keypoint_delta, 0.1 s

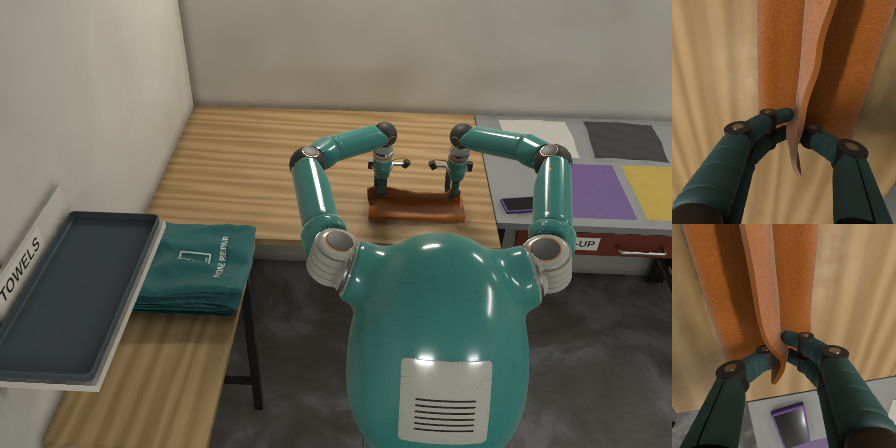R 362 1217 1648, 0 98 18, 3 -18 98, 0, tips 0 -7 146, 12 5 147, -12 5 148. L 143 1218 1662, 1 98 19, -3 19 -98, 0, tips 0 15 143, 12 2 145, -12 2 145. Base. Camera 2074, 0 63 78, 100 0 0

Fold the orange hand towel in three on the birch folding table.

R502503509501502487501502496t500528483i500480489m500478488 L502502509499501490500503491t500481491i500515491m500516491 B500500500
